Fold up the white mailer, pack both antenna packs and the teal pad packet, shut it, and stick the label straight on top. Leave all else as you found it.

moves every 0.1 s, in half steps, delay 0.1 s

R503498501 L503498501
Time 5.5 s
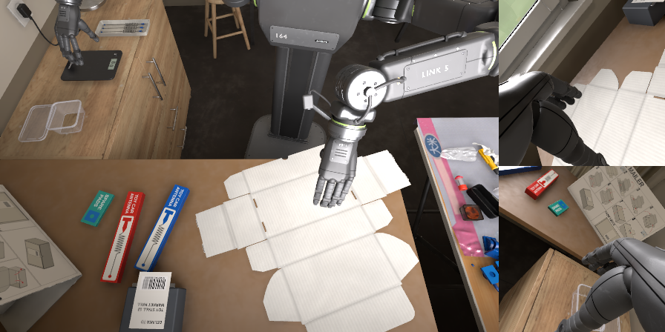C562 R374627417500600500476500403081t513490603i518589604m503590605r489590602l476588586e426587496 L532627310500600500524500597081t513510603i518411604m503410605r489410602l476412586e611574354

R503502501 L503504501
R503516501e499518498 L503518501e499518498
R503536501e500534500 L503536501e499536498
R503552501e500548500 L503554503e499550498
R503556501e500552500 L503558501e499554498
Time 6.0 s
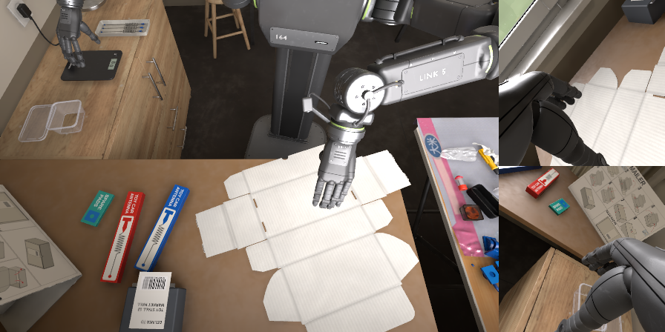C562 R374630417500600500476500403081t513490603i518589604m503590605r489590602l476588586e426590496 L532629310500600500524500597081t513510603i518411604m503410605r489410602l476412586e611576354

R503552501e500552500 L503554501e499552498
R503548503e500548500 L503548501e500550500
R503542503e499548498 L503542503e498548501
R503532501e499546498 L502532504e499542503
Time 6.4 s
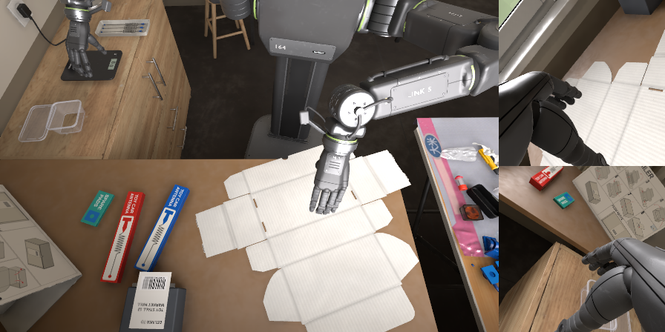C562 R374640416500600500476500403081t513490603i518589604m503590605r489590602l476588586e426598496 L532639310500600500524500597081t513510603i518411604m503410605r489410602l476412586e611585354

hold
L501506502
hold
hold
